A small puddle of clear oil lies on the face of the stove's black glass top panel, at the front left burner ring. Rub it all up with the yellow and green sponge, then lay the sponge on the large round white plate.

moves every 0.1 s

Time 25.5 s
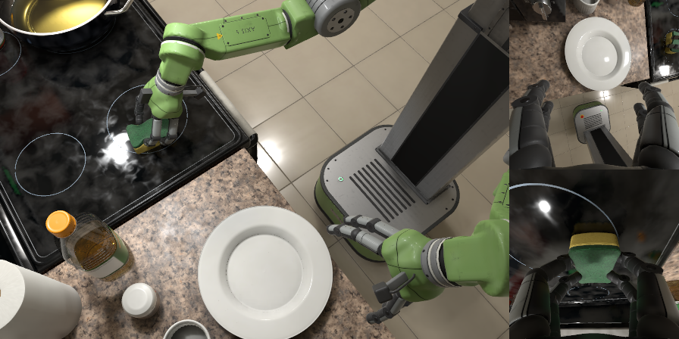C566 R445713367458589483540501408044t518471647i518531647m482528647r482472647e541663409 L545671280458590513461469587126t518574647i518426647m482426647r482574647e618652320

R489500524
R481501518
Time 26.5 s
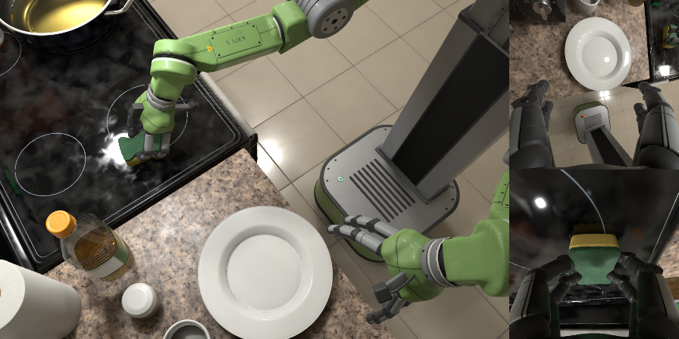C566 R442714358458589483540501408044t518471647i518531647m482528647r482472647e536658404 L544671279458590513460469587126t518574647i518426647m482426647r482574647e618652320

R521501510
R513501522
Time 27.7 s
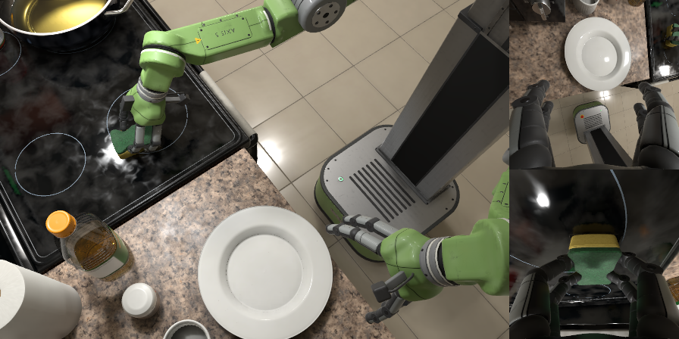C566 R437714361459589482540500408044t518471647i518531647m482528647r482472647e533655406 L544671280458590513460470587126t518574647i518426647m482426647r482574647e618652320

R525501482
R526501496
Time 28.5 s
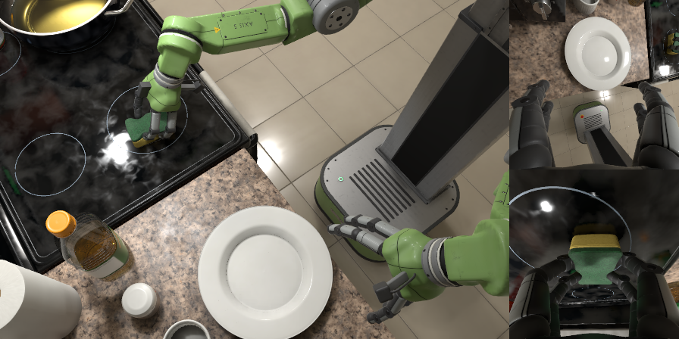C566 R442714372459589482540500408044t518471647i518531647m482528647r482472647e541663411 L545671280458590513461469587126t518574647i518426647m482426647r482574647e618652320

R477501508
R482500494
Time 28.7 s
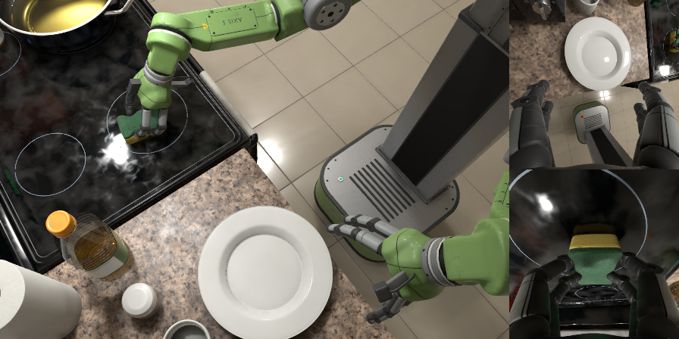C566 R437714372459589482540500408044t518471647i518531647m482528647r482472647e536660411 L544671280458590513461469587126t518574647i518426647m482426647r482574647e618652320

R491500481
R502500476
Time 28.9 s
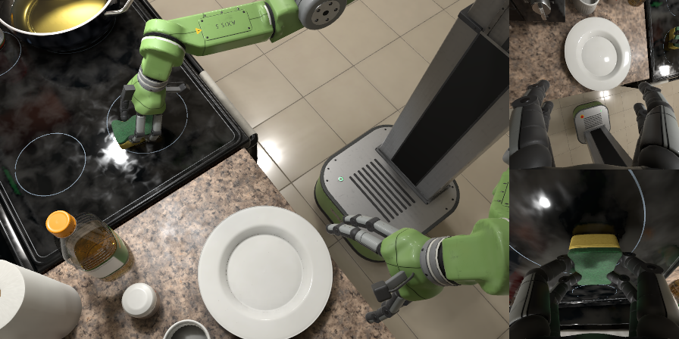C566 R435714368459589482540500408044t518471647i518531647m482528647r482472647e533657409 L544671280458590513461470587126t518574647i518426647m482426647r482574647e618652320

R511500477
R513500484
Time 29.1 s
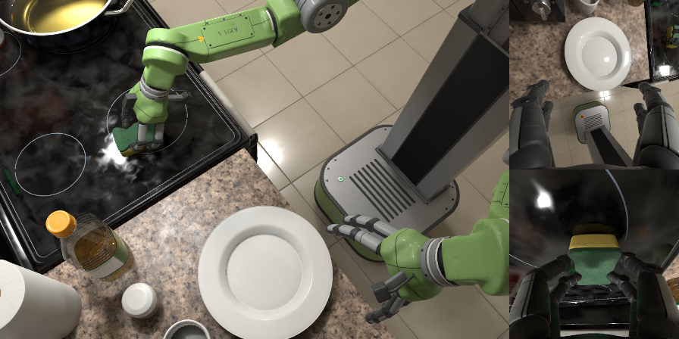C566 R438714363459589482540500408044t518471647i518531647m482528647r482472647e534657407 L544671280458590513460469587126t518574647i518426647m482426647r482574647e618652320

R508500493
L501499501
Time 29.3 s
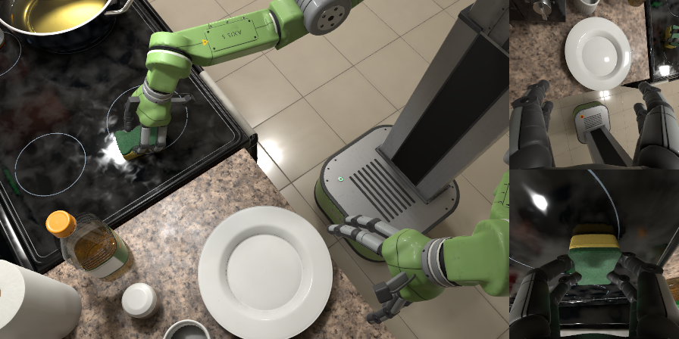C566 R439714362458589482540500408044t518471647i518531647m482528647r482472647e535658406 L545671280458590513460469587126t518574647i518426647m482426647r482574647e618652320

hold
hold
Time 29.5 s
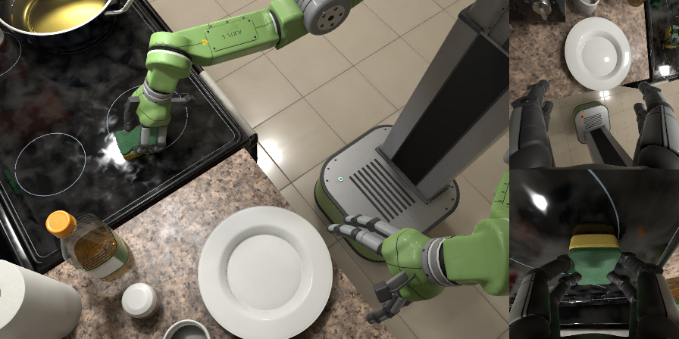C566 R439714362459589482540500408044t518471647i518531647m482528647r482472647e535658406 L544671280458590513460469587126t518574647i518426647m482426647r482574647e618652320

R505489497 L506496496
R509477493 L512493492
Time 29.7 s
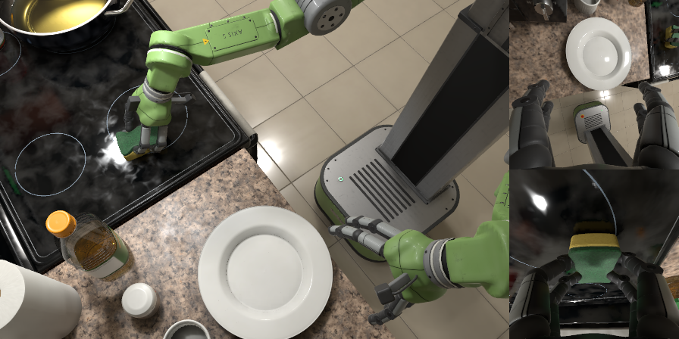C566 R439713362459589482540500408044t518471647i518531647m482528647r482472647e535658406 L545671279458590513460470587126t518574647i518426647m482426647r482574647e618651320

R515467486500498500500 L517490489
R522466479500495500500 L519489488
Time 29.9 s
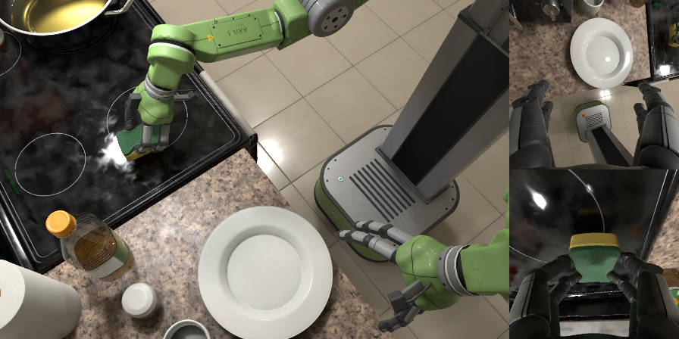C566 R443705357459589481542500409044t518471647i518531647m482528647r482472647e537657405 L549668276458590513461469587126t518574647i518426647m482426647r482574647e620650319

R529473472500493500500 L517490489
R534483467500491500500 L513493492
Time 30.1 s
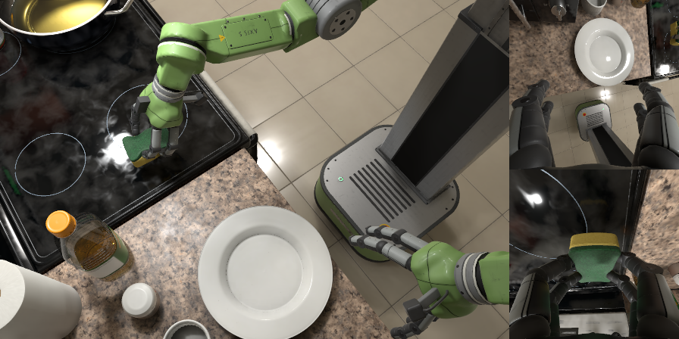C566 R450700351460589479547500412044t518471647i518531647m482528647r482472647e540658403 L552666273458590513461469587126t518574647i518426647m482426647r482574647e621648318

R535492464500490500500 L507496496
R535497463500490500500
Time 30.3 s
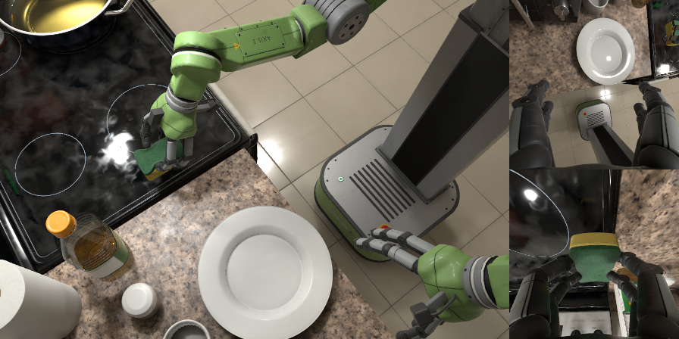C566 R457698343461589476553501415044t518471647i518531647m482528647r482472647e543659401 L554666273458590513461469587126t518574647i518426647m482426647r482574647e622647317

R536499464500489500500
R536499465500488499500
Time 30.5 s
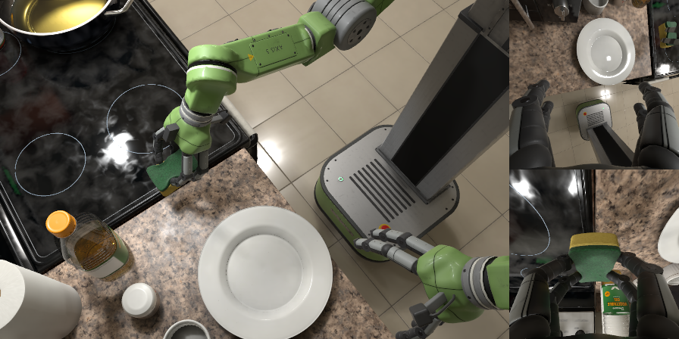C566 R464698335463589473560501420044t518471647i518531647m482528647r482472647e546660398 L553666272458590513461469587126t518574647i518426647m482426647r482574647e622647317

R536499464499488499500
R537499464499488500500
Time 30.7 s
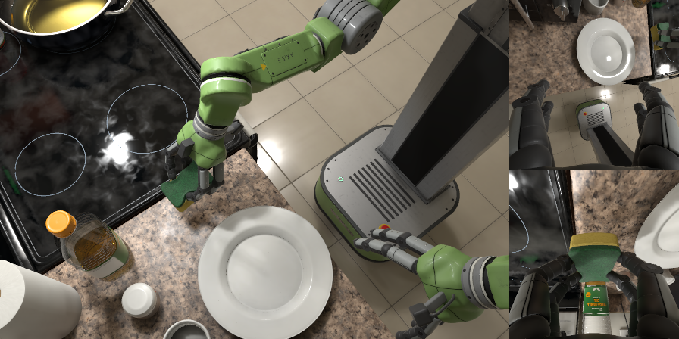C566 R470699328466589471565500424044t518471647i518531647m482528647r482472647e549660396 L553666273458590513461469587126t518574647i518426647m482426647r482574647e622647317

R537499464499487500500
R536499464500487500500
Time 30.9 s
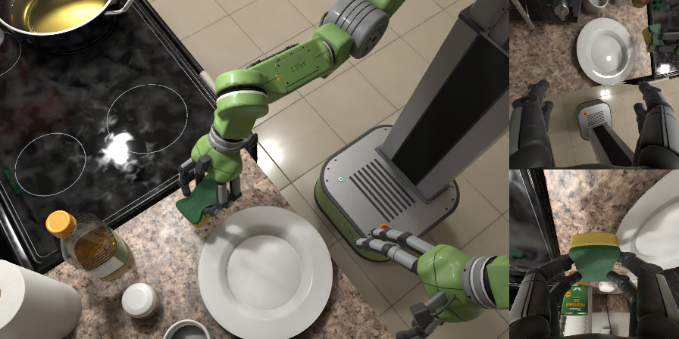C566 R480698318469589467574500433044t518471647i518531647m482528647r482472647e552660393 L553666273458590513461469587126t518574647i518426647m482426647r482574647e622647317

R536499464500489500500
R536500464499489499500
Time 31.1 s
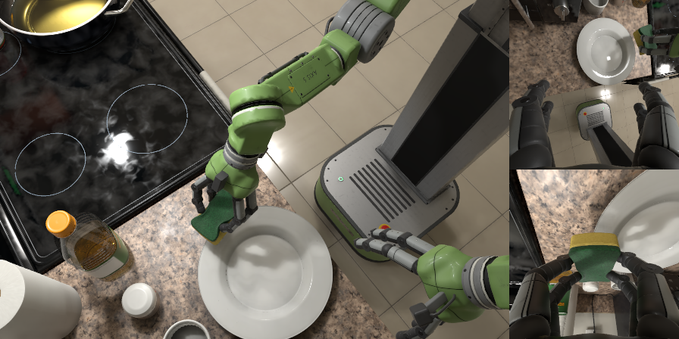C566 R487698310472589465579501438044t518471647i518531647m482528647r482472647e554660390 L553666272458590513460469587126t518574647i518426647m482426647r482574647e622647317

R536502465499490499500
R535505465500491500500
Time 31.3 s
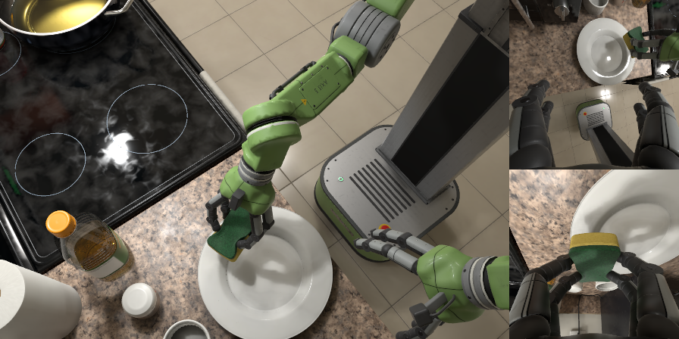C566 R495699302475589463583500444044t518471647i518531647m482528647r482472647e556659387 L553666272458590513460469587126t518574647i518426647m482426647r482574647e622647317

R533510467499492500500
R531516470499494500500
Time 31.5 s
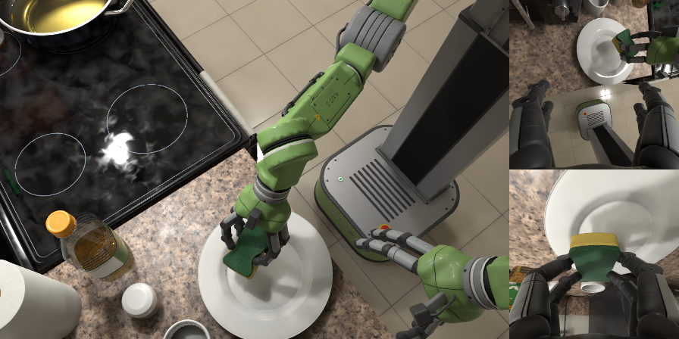C566 R502702295477589461586500449044t518471647i518531647m482528647r482472647e558658384 L553666272458590513460469587126t518574647i518426647m482426647r482574647e622647317

R525517477
R518514484
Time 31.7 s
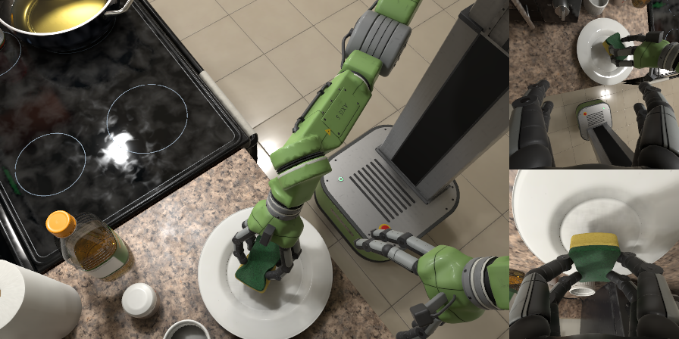C566 R507706290477589461587500450044t518471647i518531647m482528647r482472647e560658381 L553666272458590513460469587126t518574647i518426647m482426647r482574647e622647317

R509509493
hold
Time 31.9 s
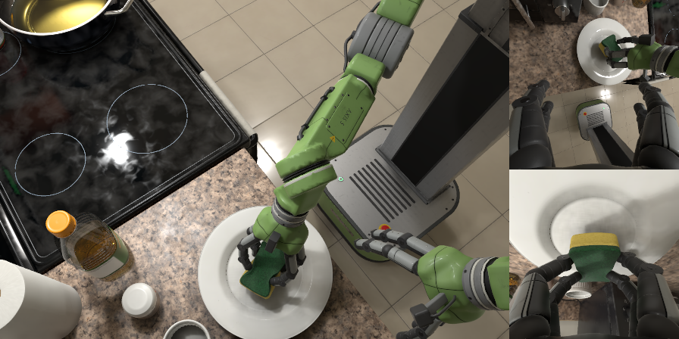C566 R508708288477589461587500450044t518471647i518531647m482528647r482472647e561658380 L554666272458590513460469587126t518574647i518426647m482426647r482574647e622647317

hold
hold
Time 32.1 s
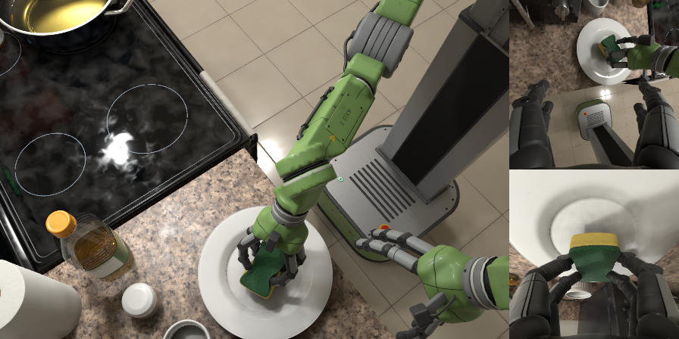C566 R508708288477589461587500450044t518471647i518531647m482528647r482472647e561658380 L553666272458590513461469587126t518574647i518426647m482426647r482574647e622647317

hold
hold
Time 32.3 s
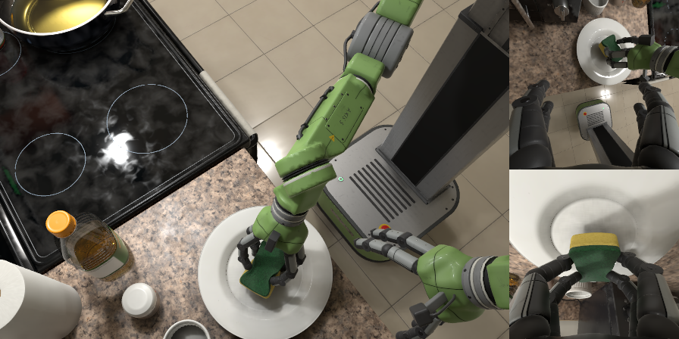C566 R508708288477589461587500450044t518471647i518531647m482528647r482472647e561658380 L553666272458590513461469587126t518574647i518426647m482426647r482574647e622647317

L501498502
R500499502
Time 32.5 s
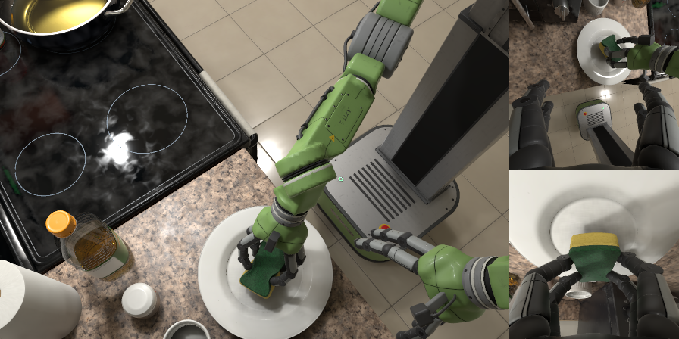C566 R508708288477589461587500450044t518471647i518531647m482528647r482472647e561658380 L554666272458590513461469587126t518574647i518426647m482426647r482574647e622647317

hold
hold
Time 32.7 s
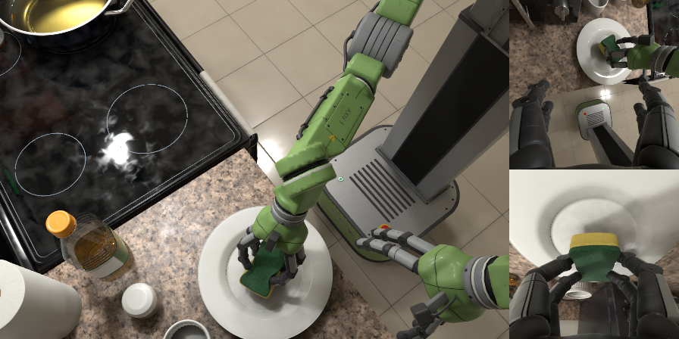C566 R508708288477589461587500450044t518471647i518531647m482528647r482472647e561659380 L554666273458590513461469587126t518574647i518426647m482426647r482574647e622647318

hold
R500505502
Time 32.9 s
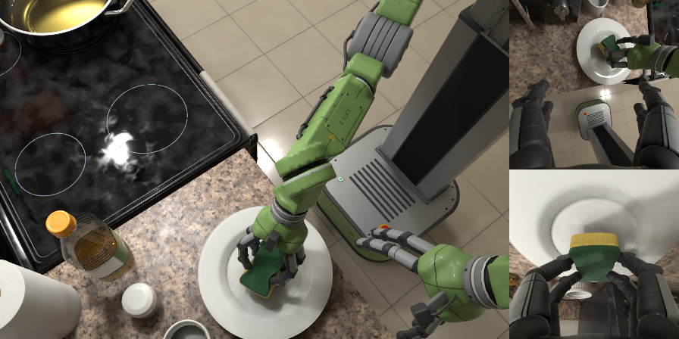C566 R508708288477589460587500450044t518471647i518531647m482528647r482472647e561659380 L554666273458590513461469587126t518574647i518426647m482426647r482574647e622647318

R500512502
R500515502
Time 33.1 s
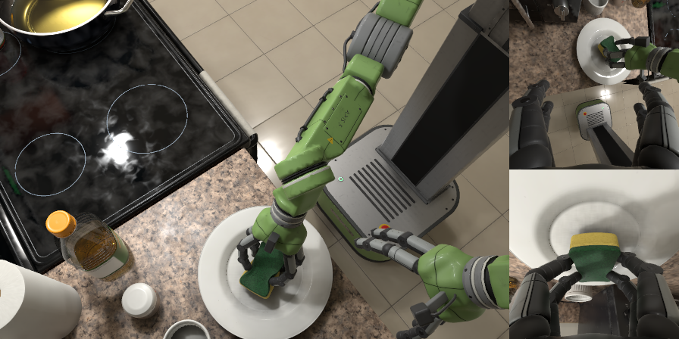C566 R508711289477589461587500450044t518471647i518531647m482528647r482472647e561659380 L554666273458590513461469587126t518574647i518426647m482426647r482574647e622647318

R501512501
R501507502
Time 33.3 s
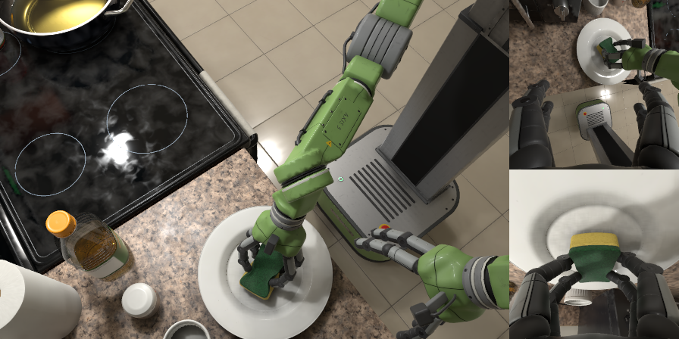C566 R508714288477589461587500450044t518471647i518531647m482528647r482472647e561660380 L553666273458590513461469587126t518574647i518426647m482426647r482574647e622647318

hold
hold
